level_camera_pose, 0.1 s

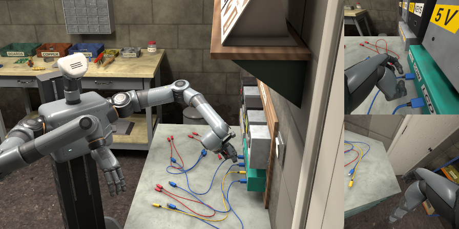R -238 800 1064, 0 100 0, 58 0 -82, 96, tips 17 -13 122, 29 106 123, 6 107 125, -18 107 121. L 266 926 1381, 61 79 -8, 3 -12 -99, 7, tips 16 -30 107, 25 -63 109, 6 -44 72, -13 -40 63. Base. Camera 1002, -1 45 89, 100 3 0
R441700516500600500558500418096t500500500i500500500m500500500r500500500 L567731595561579492503488401007t500500500i500500500m500500500r500500500 B500500500

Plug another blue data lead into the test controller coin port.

L566732595562578493503489401007t501500500m500500502r500500503
